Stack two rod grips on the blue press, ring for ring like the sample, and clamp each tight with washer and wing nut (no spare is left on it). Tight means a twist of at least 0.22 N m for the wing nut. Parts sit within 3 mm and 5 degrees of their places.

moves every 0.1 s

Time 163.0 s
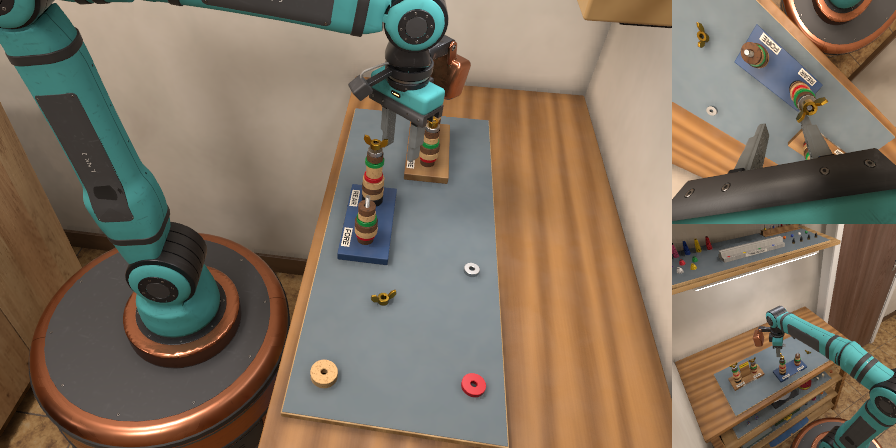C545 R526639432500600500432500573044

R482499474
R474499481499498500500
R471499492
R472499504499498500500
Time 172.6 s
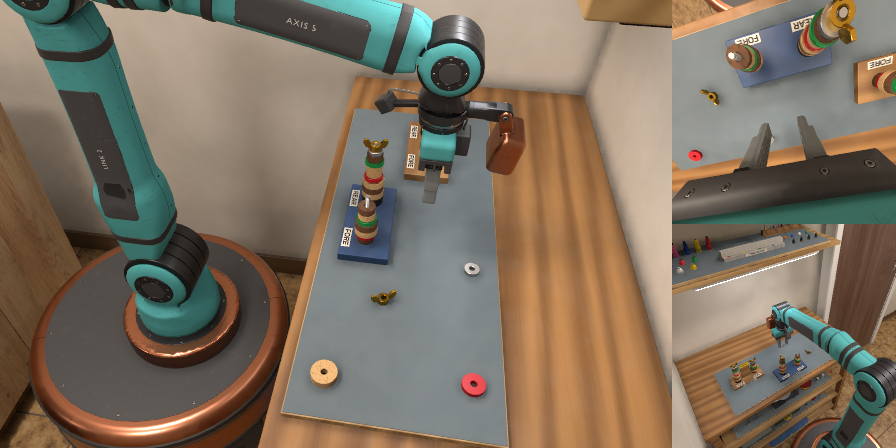C545 R538648414500600500516500599037

R540533458500478500500
R539533459499479500500
R534531465499483499500
R527528472499487499500
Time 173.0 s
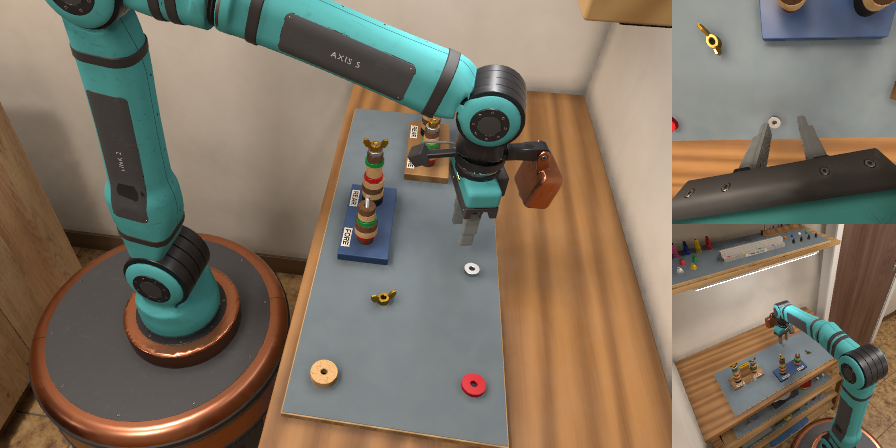C545 R551658402500600500493500600037

R516524482
R508519491
R502513497
R500506500
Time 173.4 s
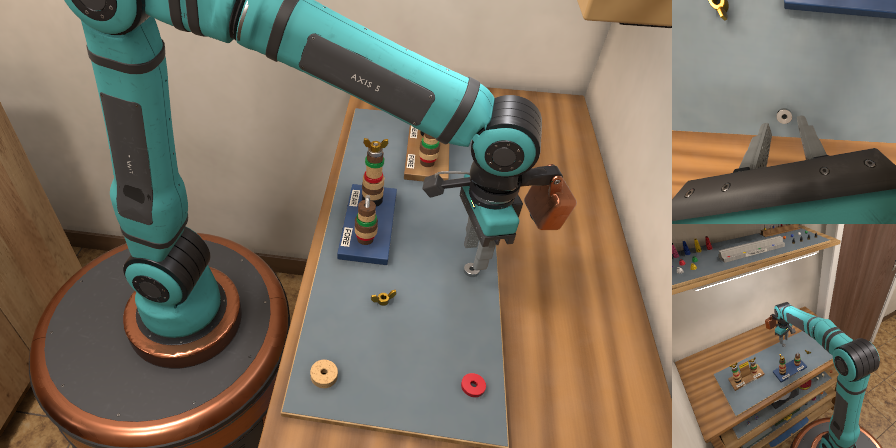C545 R555665397500600500487500599037

hold
hold
hold
R499507501
R500515501500499500500
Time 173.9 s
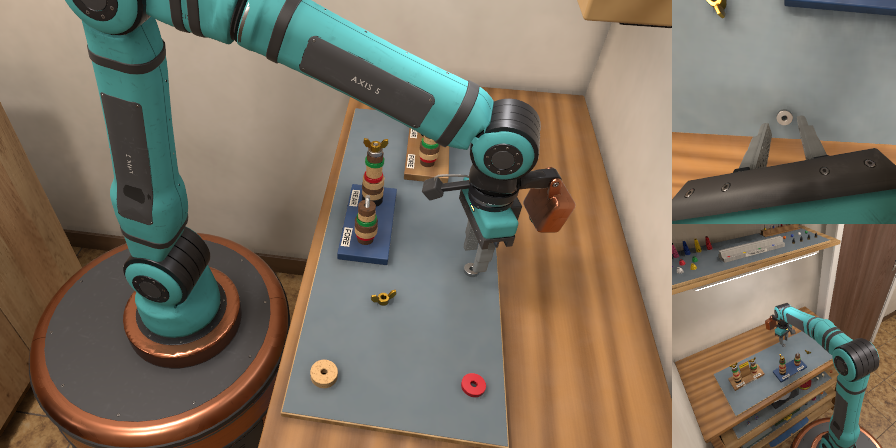C545 R555667397501600500487500599037

R500521501
R500520501
R499514501
R499508500
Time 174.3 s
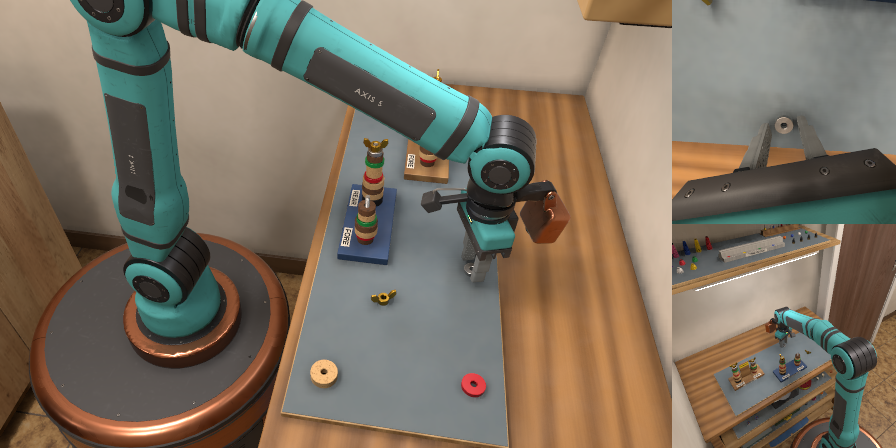C545 R555673397500600500486500599037

R499503500
R499501500
hold
R499499501500500500479
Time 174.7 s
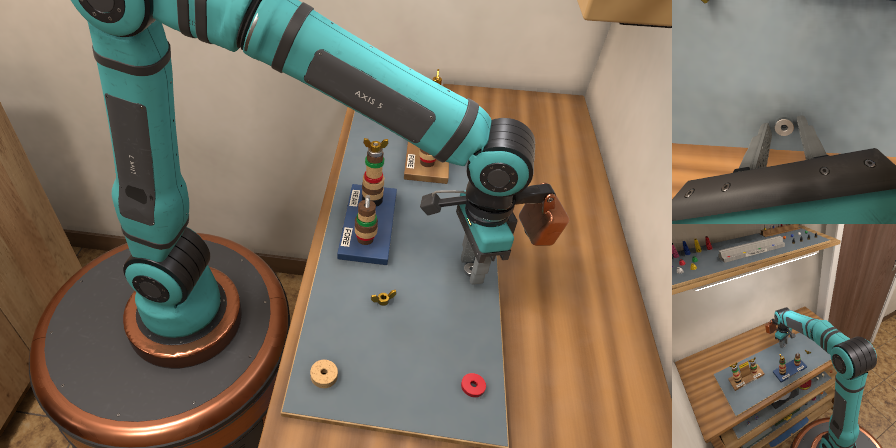C545 R555673397500600500486500599037

hold
hold
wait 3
R496490501500500500490
R490480503
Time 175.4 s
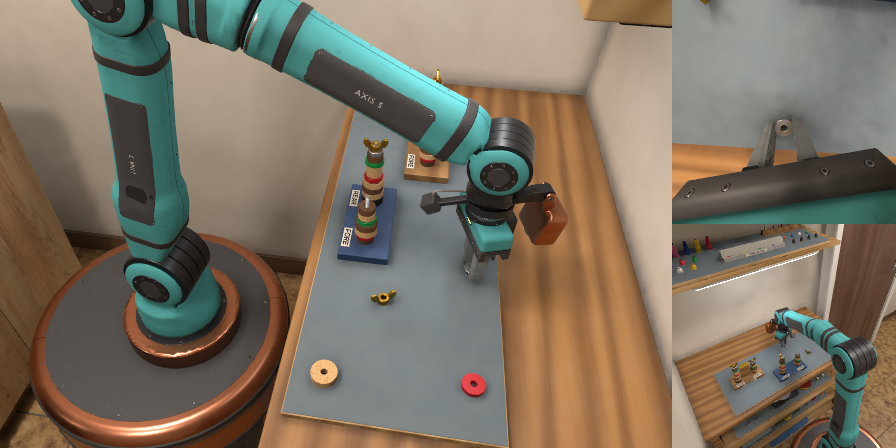C545 R555673397500600500486500599024

R476468508
R462460513
R450455517
R443453519
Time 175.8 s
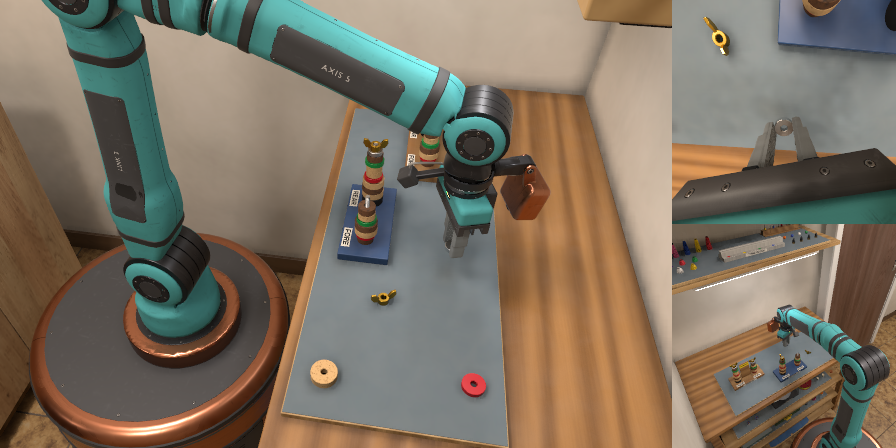C545 R544661401501600500486500599024

R440453520
R439452521
R440452521
R441455520
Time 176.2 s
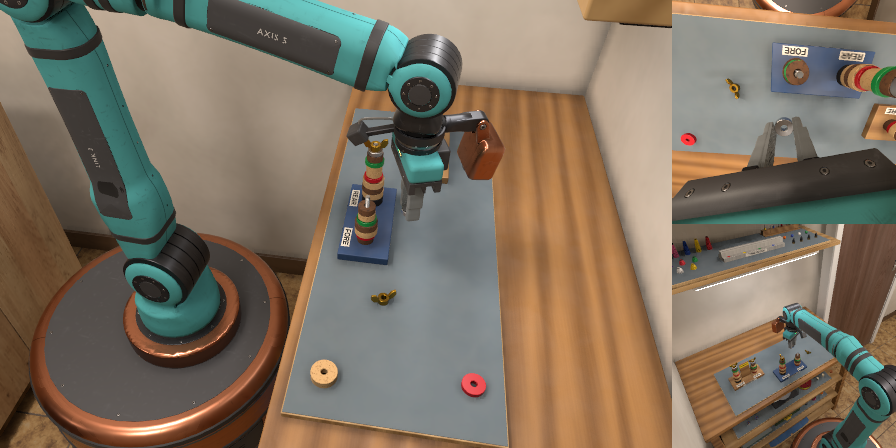C545 R526647407501600500486500599024

R447467518
R455481515
R470497510
R483508506
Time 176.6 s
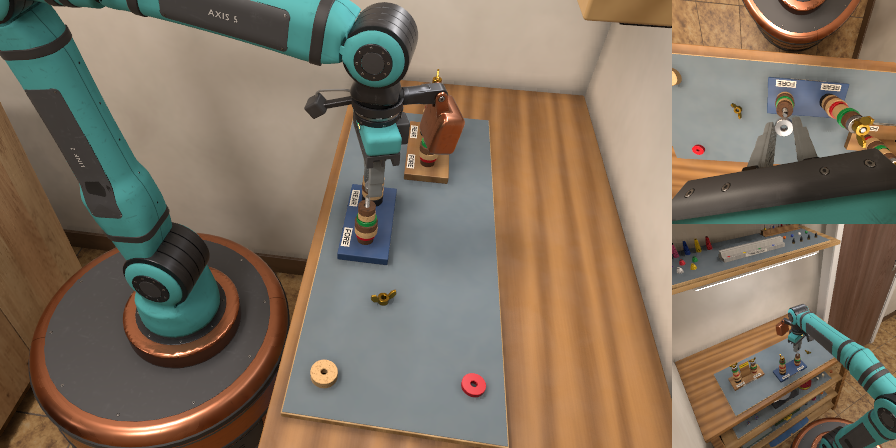C545 R513641412501600500486500599024

R493510502
hold
hold
hold
hold
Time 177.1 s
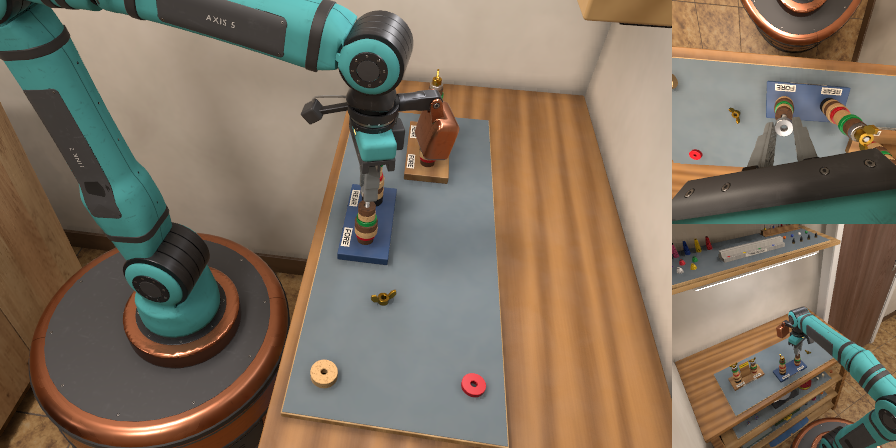C545 R512643412500600500486500599024

R499500501
R499501501
R499503501
R499505500
R499507500
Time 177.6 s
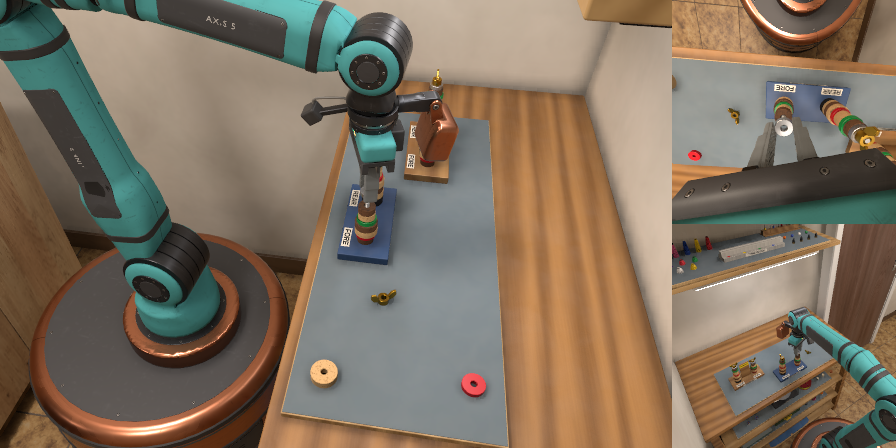C545 R512644412500600500486500599024

R499507500
R499507500
R499507500
R499507500
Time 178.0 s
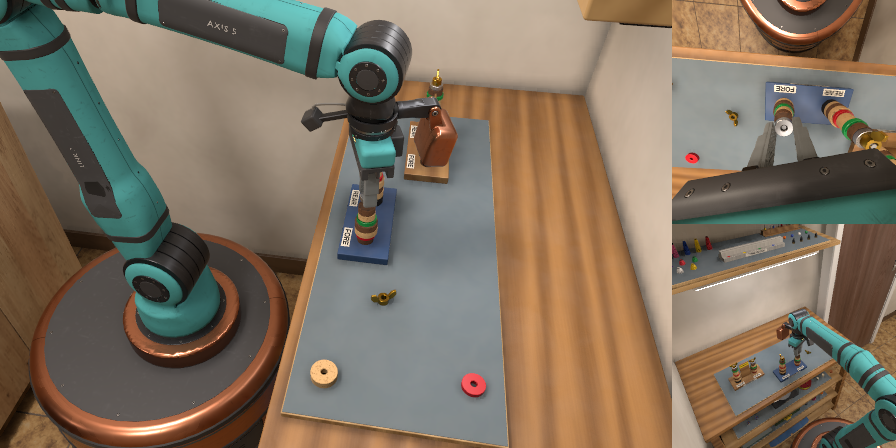C545 R512647412500600500486500599024

R499507500
R499507500
R499506500
hold
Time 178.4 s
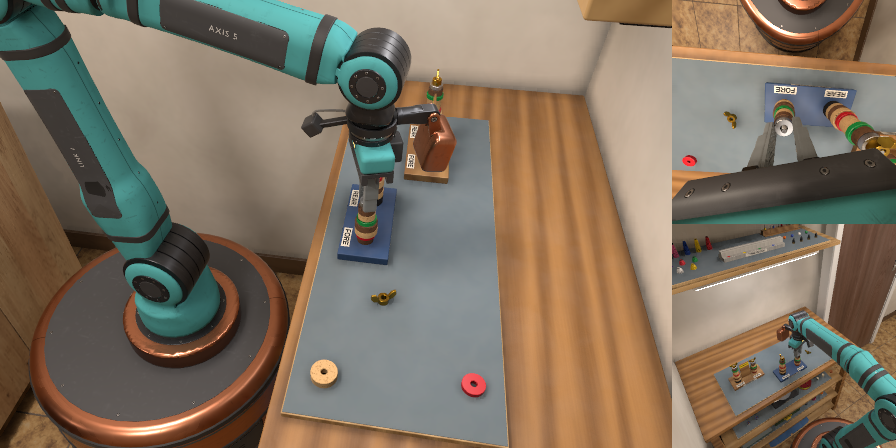C545 R512649412500600500486500599024

hold
hold
hold
R499499501500500500514
R499499501500500500511
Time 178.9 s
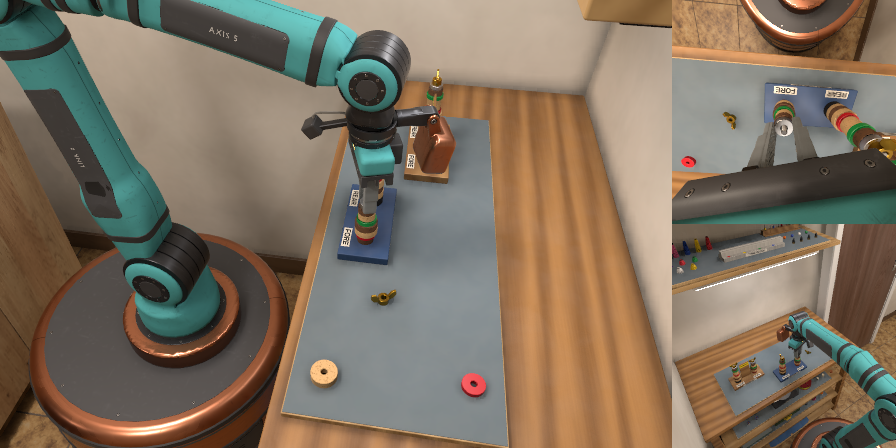C545 R512650412500600500486500599032

hold
hold
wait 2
R499490500
R500481498
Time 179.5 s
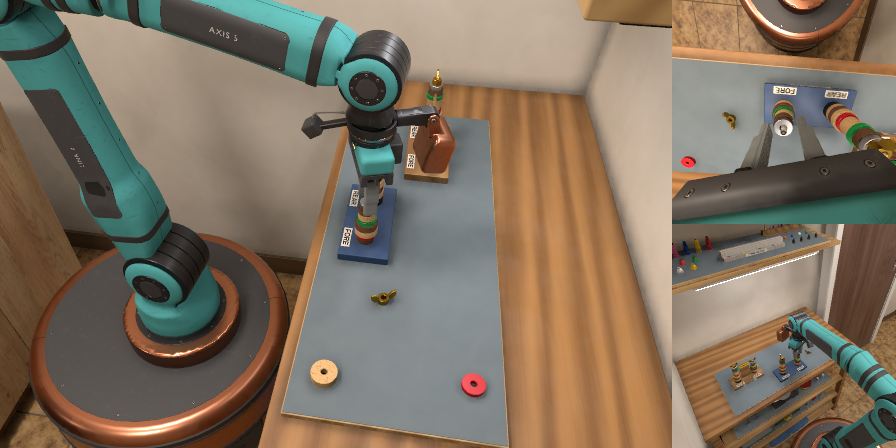C545 R512649412500600500486500599035

R501470491
R503469481
R506485467
R508507457
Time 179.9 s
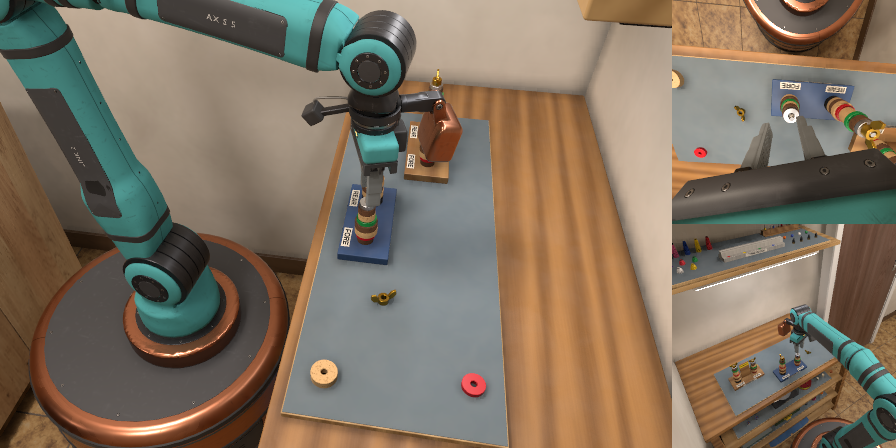C545 R513641408500600500486500599035

R509527451
R508539451
R508543453
R507543456
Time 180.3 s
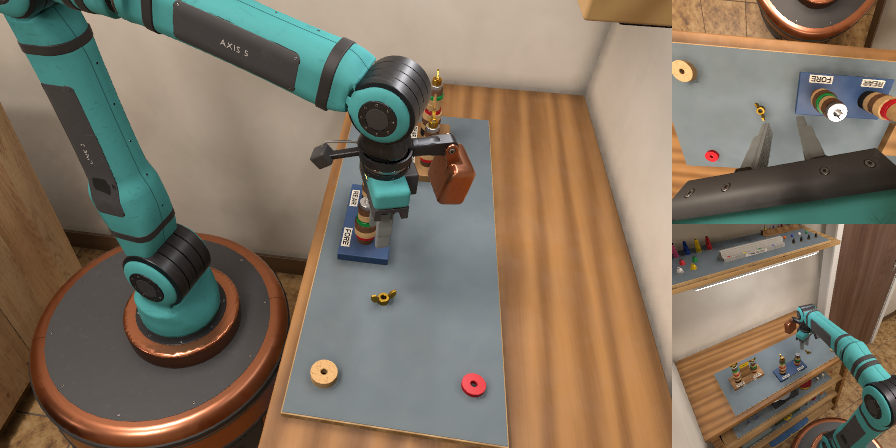C545 R516651393500600501486499599035

R506540463
R504535472
R502527483
R501520492
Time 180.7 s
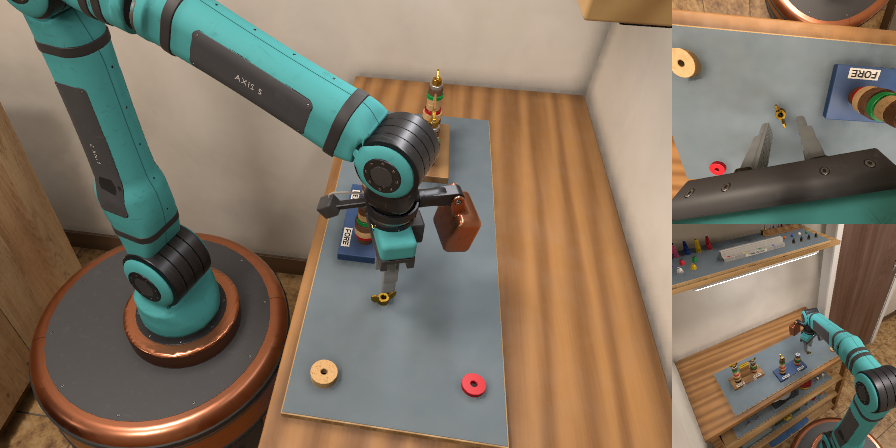C545 R518663383500600501486499599035

R500512497
R499506500
hold
hold
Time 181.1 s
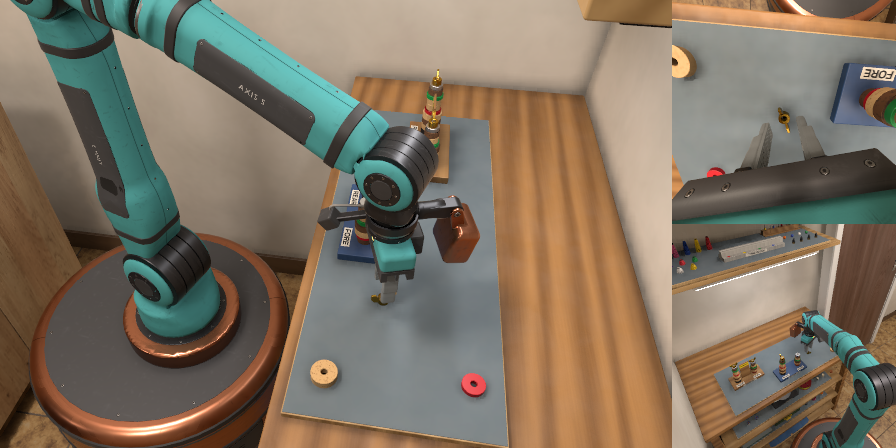C545 R518666382500600500486500599035

hold
R500507500
R499515500
R499520500
R499519501
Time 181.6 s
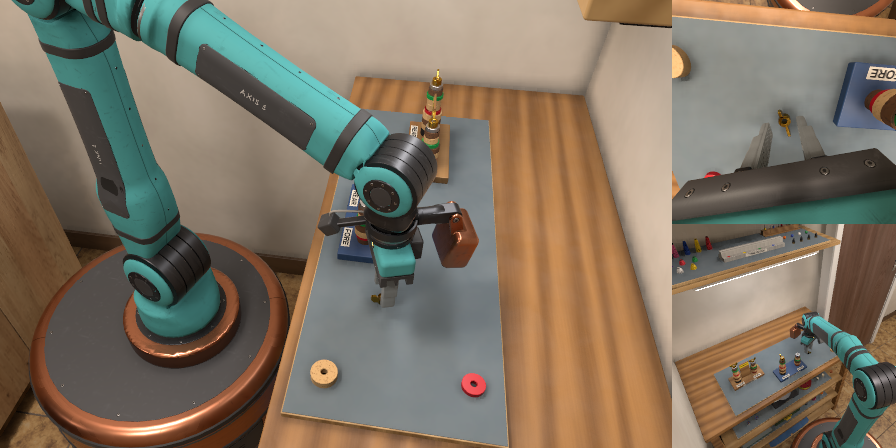C545 R518669382500600500486500599035

R499514501
hold
R499504500
hold
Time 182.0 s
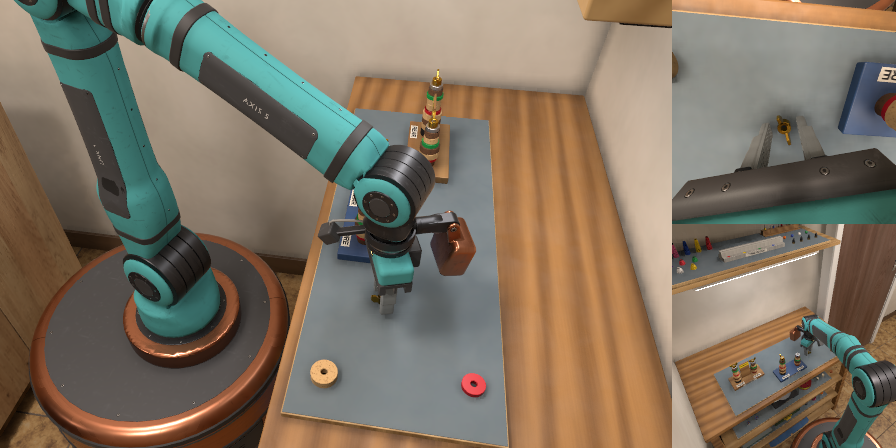C545 R518673382500600500486500599035

hold
R500499501500500500472
hold
hold
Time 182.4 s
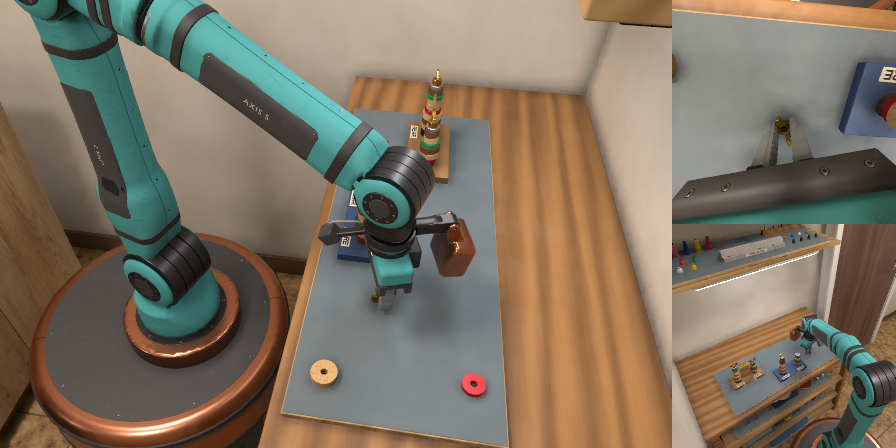C545 R518673382500600500486500599017

hold
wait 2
R499490501
R498480502
R497467510
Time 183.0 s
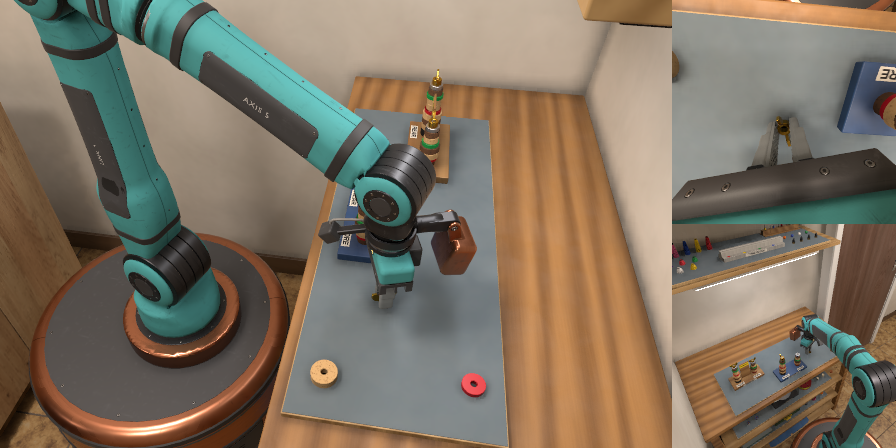C545 R518672382500600500486500599016

R495458519
R493452531
R491450540
R490450545
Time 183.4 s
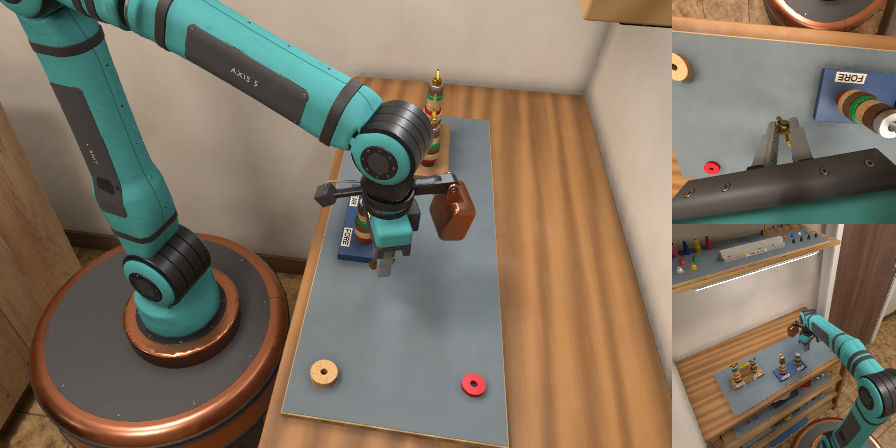C545 R516659389500600500486500599016

R490451548
R490452547
R490456545
R491470539
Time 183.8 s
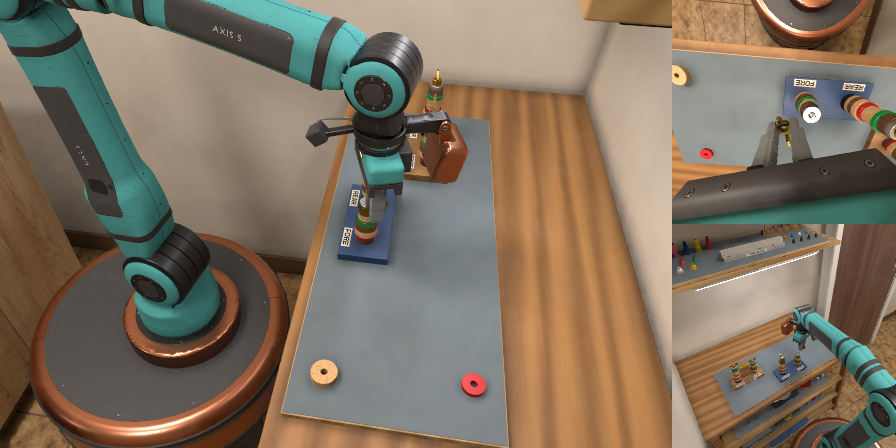C545 R513644404500600499486501599016

R493486532
R495501521
R497509511
hold
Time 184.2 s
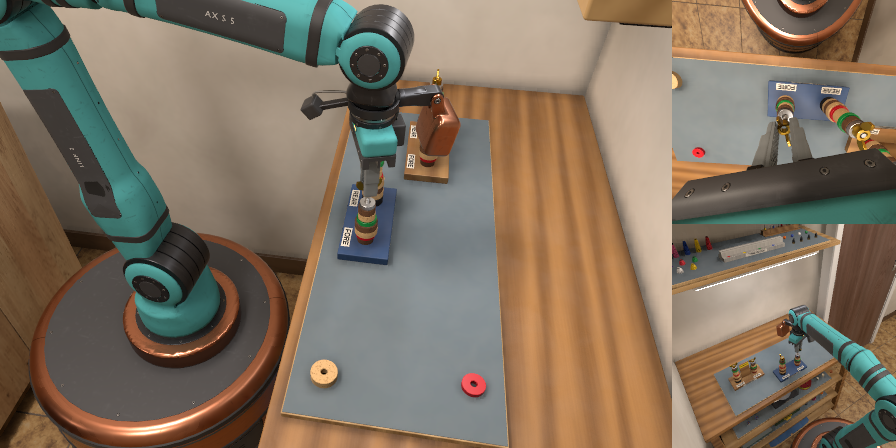C545 R512642412500600500486500599016

R499505501
hold
hold
hold
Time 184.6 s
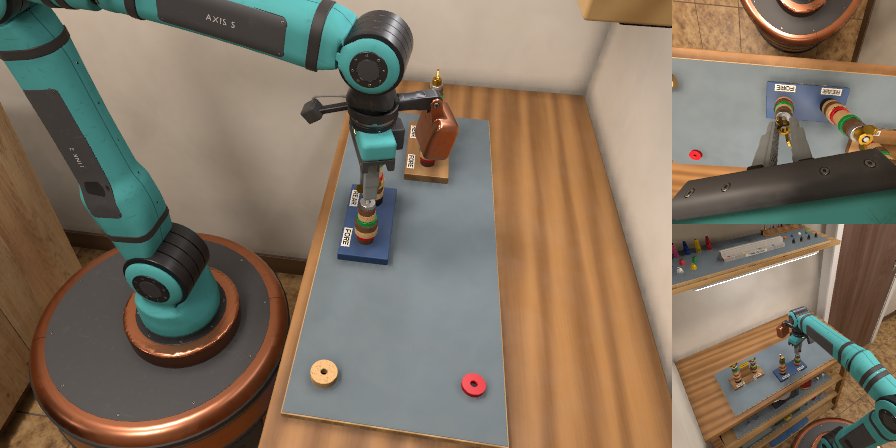C545 R512643412500600500486500599016

hold
R499500500
R499501500
R499503500
R499505500
R499506500
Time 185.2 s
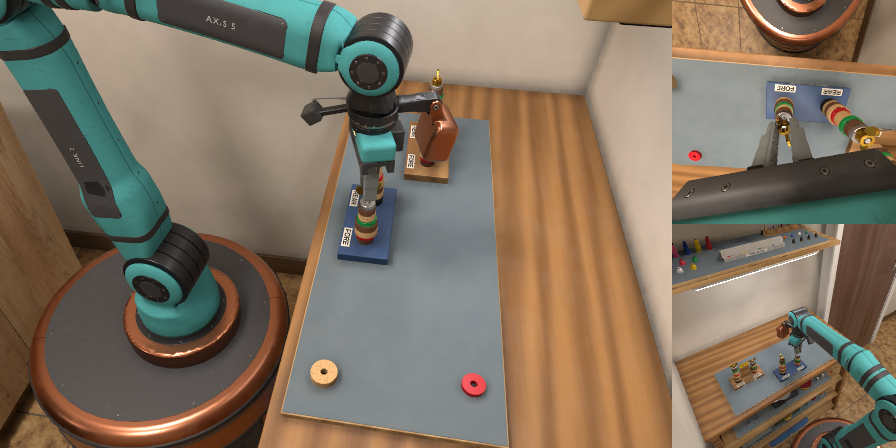C545 R512644412500600500486500599016

R499507500
R499507501
hold
hold
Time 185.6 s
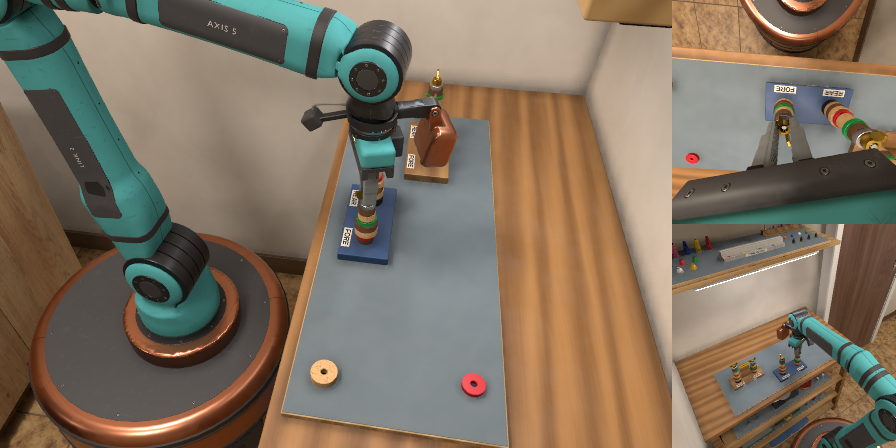C545 R512646412500600500486500599016

R499501500
hold
hold
R499499500
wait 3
R499499500500500500527
hold
hold
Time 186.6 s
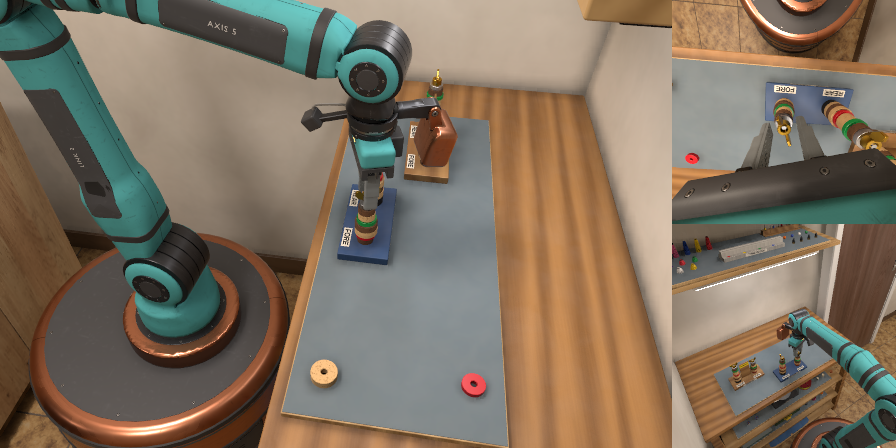C545 R512646412500600500486500599043

hold
R499499499
R500498496
R504498493
R513498493500499500500
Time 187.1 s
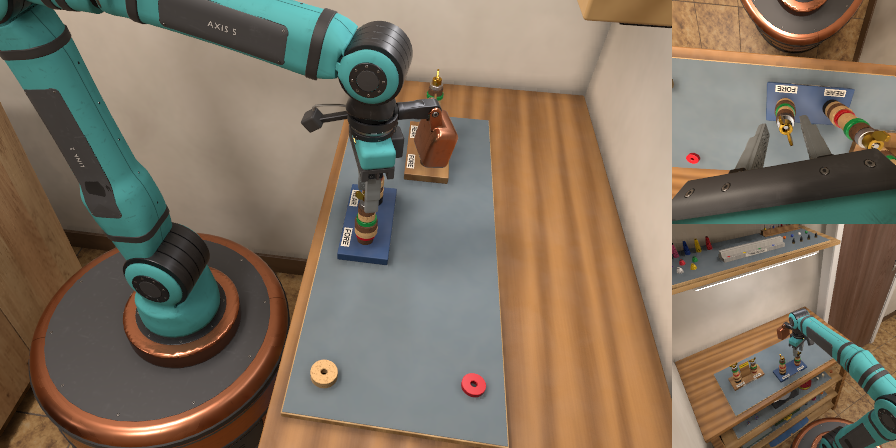C545 R512646411500600500486500599043

R521499492500498500500
R523499488500496500500
R517499482500496500500
R505499477500496499500
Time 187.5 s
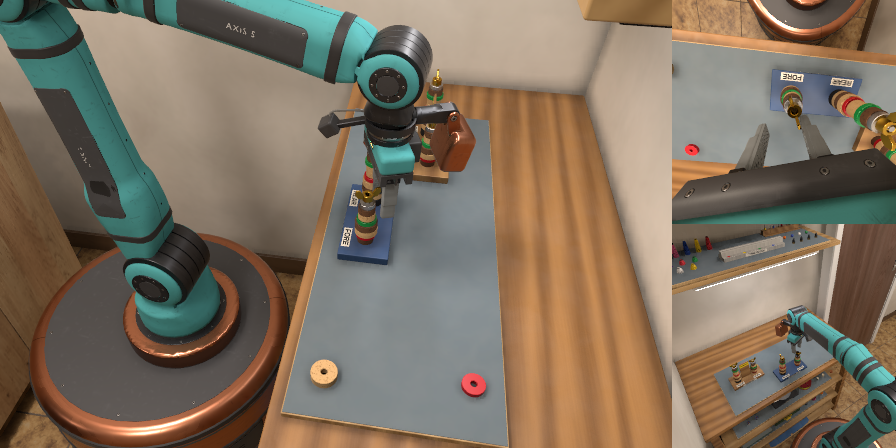C545 R518646408499600500483500599044

R493499475500496499500
R480499479499496499500
R472499486499496500500
R469499497499496500500
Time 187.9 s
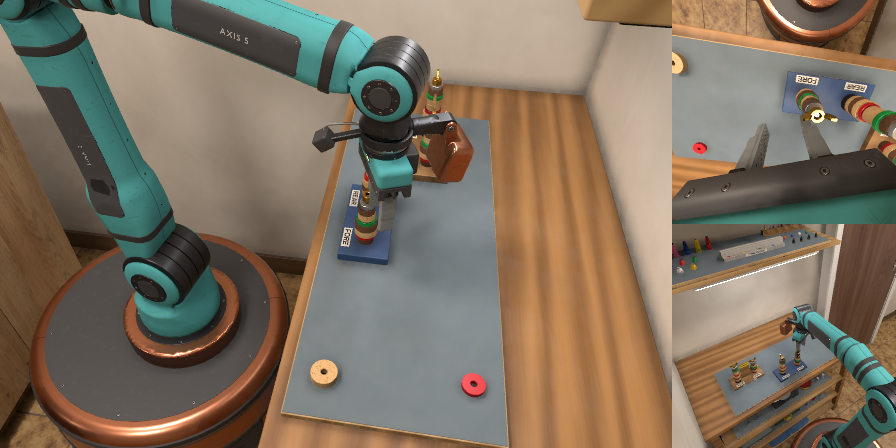C545 R515646401500600500479500598044

R471499507500495500500
R479499517500495500500
R491499524500495500500
R505499526500496501500
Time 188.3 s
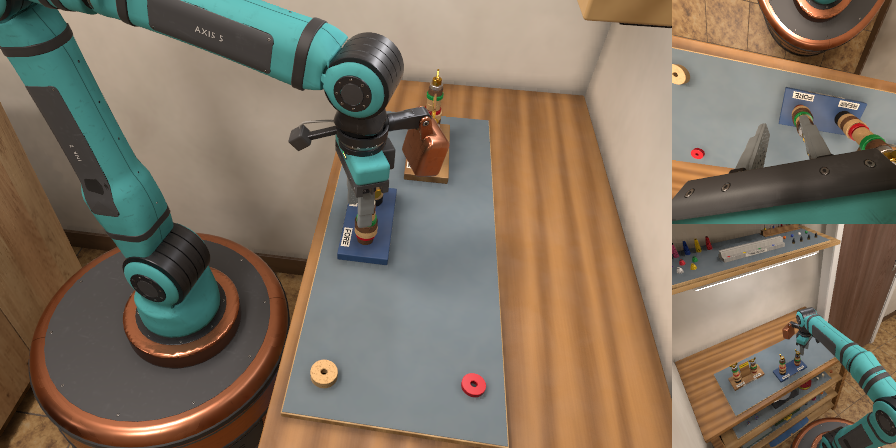C545 R508646404501600500474500597043

R516499524500496501500
R526499518500496500500
R531500509500496500500
R530500497501496500500
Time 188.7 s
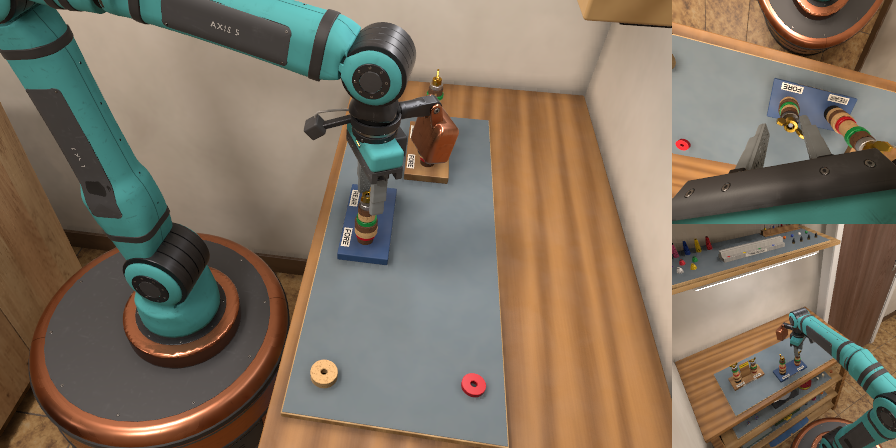C545 R514646410500600499470501595043

R524500487501496500500
R511499478501496499500
R499498475500496499500
R486499476500496499500
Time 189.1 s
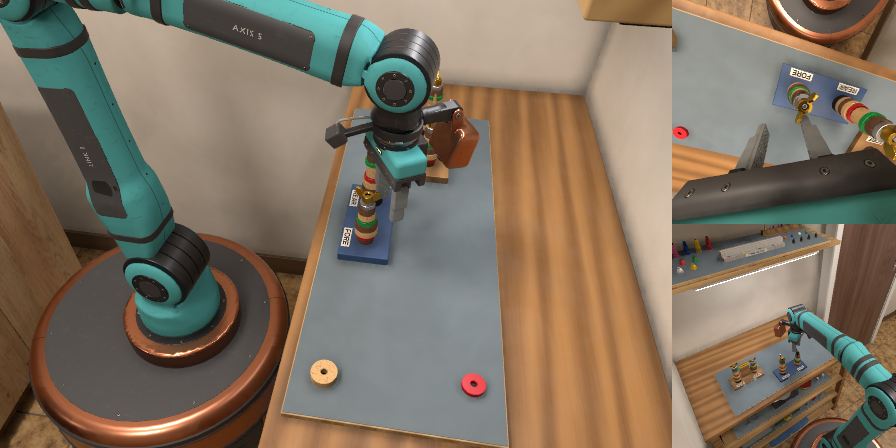C545 R520646405500600500466500594044

R476499481499495500500
R470499490499495500500
R469499501499495500500
R475499512500496500500
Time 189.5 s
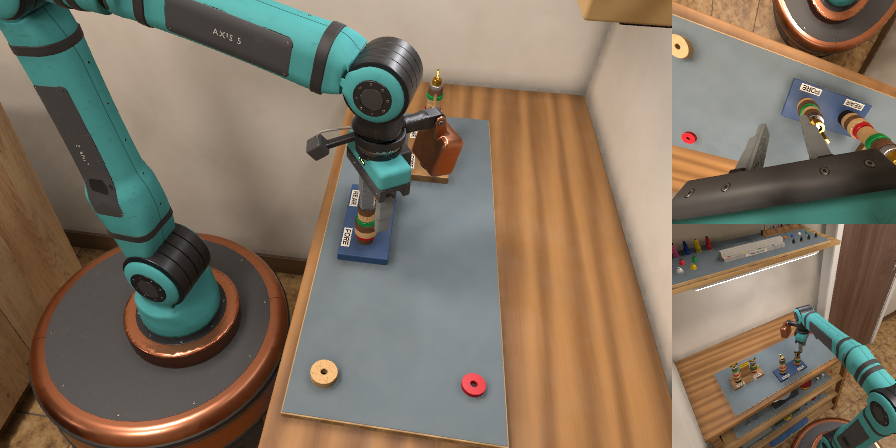C545 R512646401500600500461500592043

R485500521500496500500
R499499526500496500500
R511499527500495500500
R522499523
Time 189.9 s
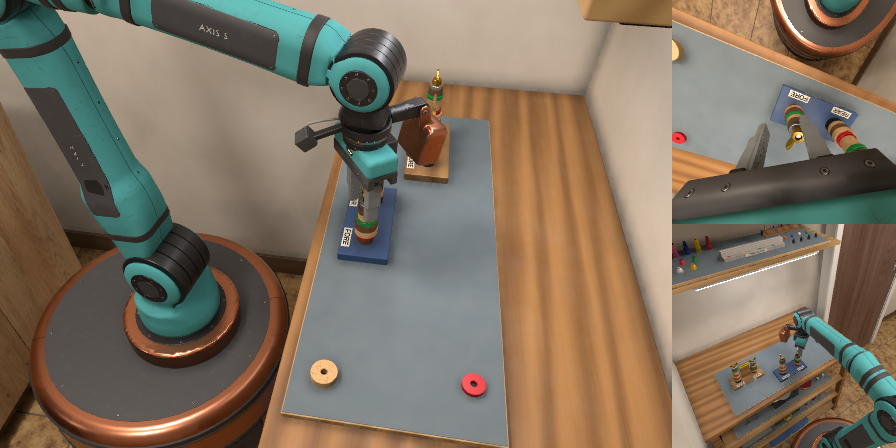C545 R510646407500600500458501591043

R528499515500496500500
R530499503501496500500
R527499492501496500500
R516499482501496500500
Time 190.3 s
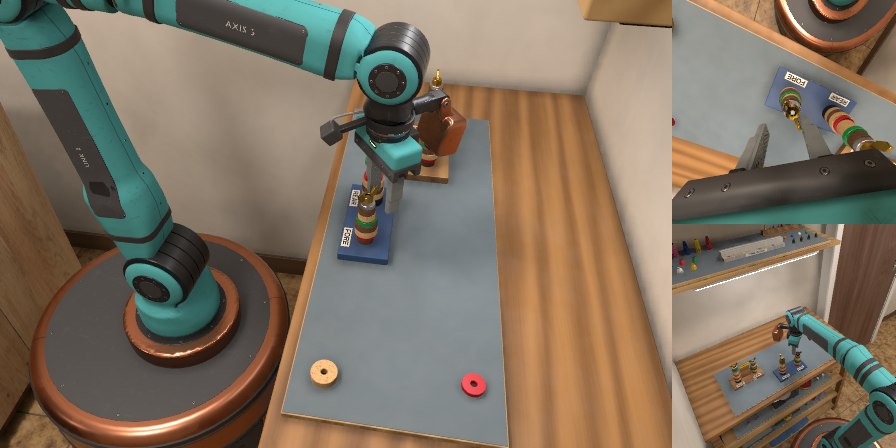C545 R519647410500600500453500589044

R505499476500496500500
R492499474500496499500
R481500477500496499500
R473499484500495499500
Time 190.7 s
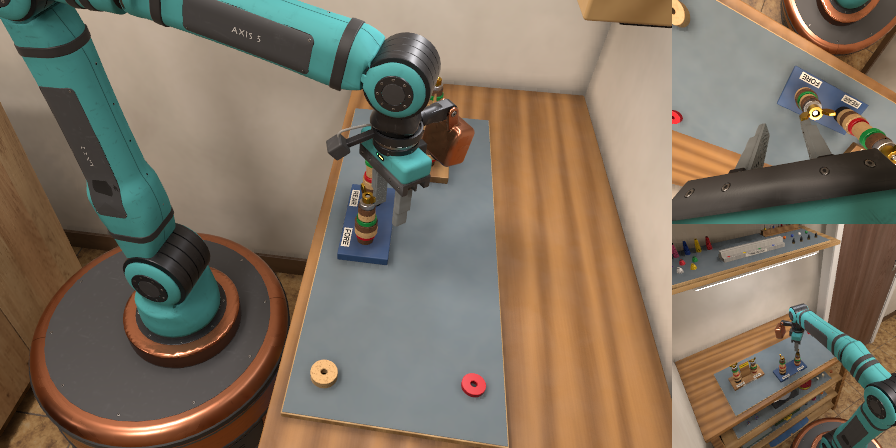C545 R519647403500600501450500586044

R470499494499495500500
R473499506499495500500
R480499517499496500500
R492500525500496500500
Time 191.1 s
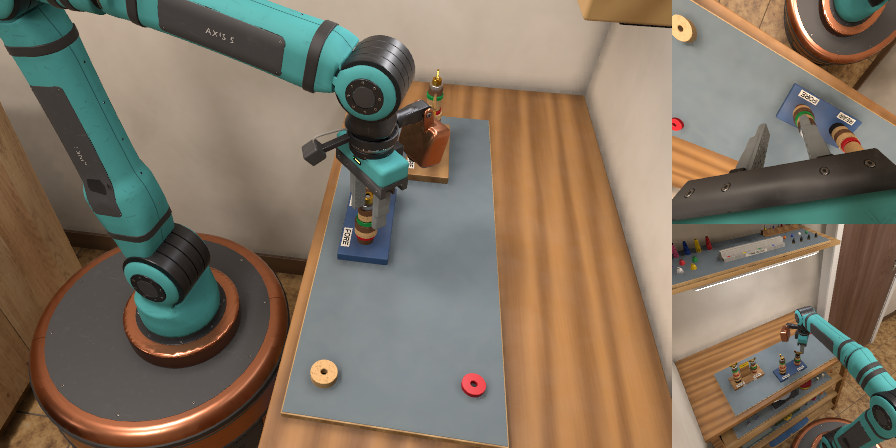C545 R511647403501600500446500584043

R504499528500496501500
R517499526500495501500
R525499520
R529499510500496500500
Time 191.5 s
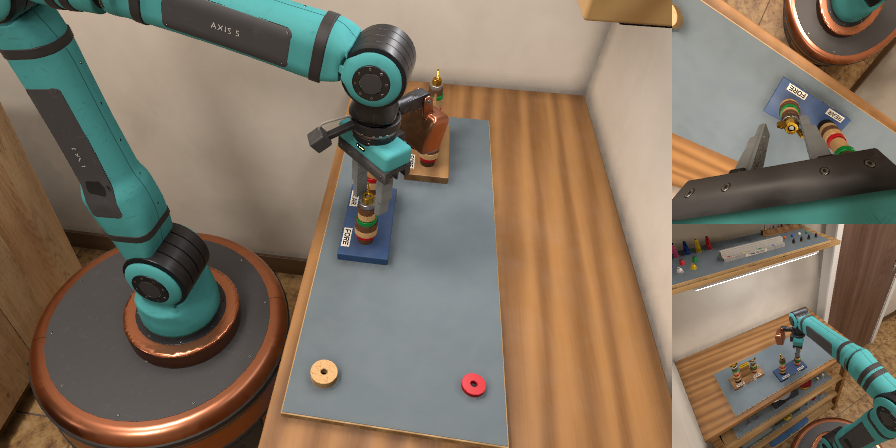C545 R514647410500600499442500581043

R528499499501496499500
R521500487501496499500
R511499478501496499500
R498499474500496500500
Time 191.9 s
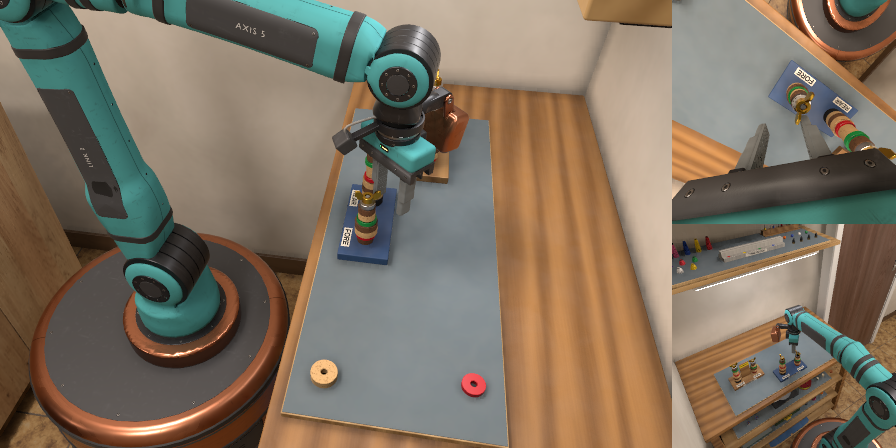C545 R521647409500600500438500579044

R486499474500496500500
R476499480500495500500
R472499488
R472499500499495500500
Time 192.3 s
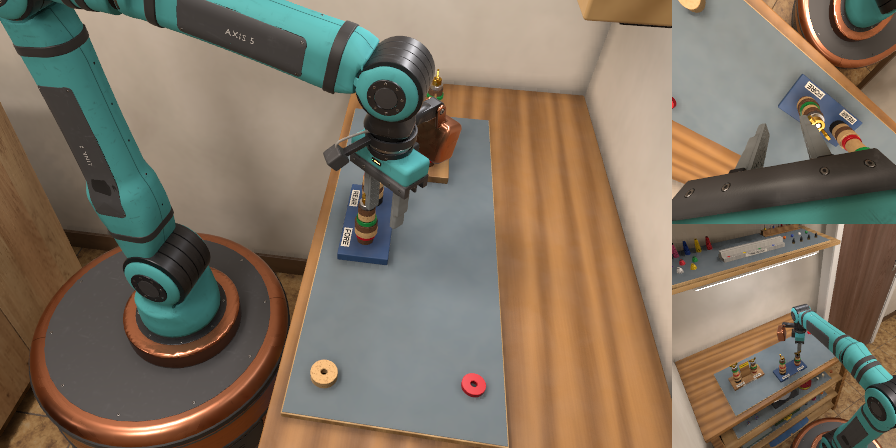C545 R516647402500600501435499576043

R477499512499496500500
R487499522
R497500527
R511499527
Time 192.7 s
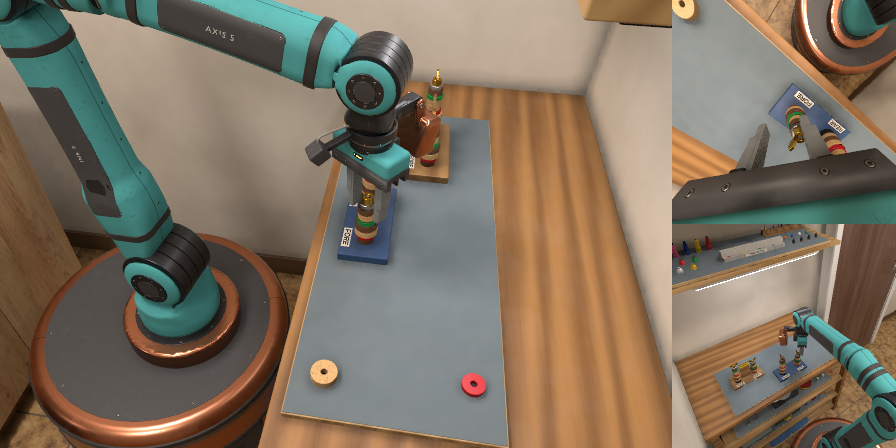C545 R511647406500600500433500574043

R515499522
R506499514
R494499507
R488499503
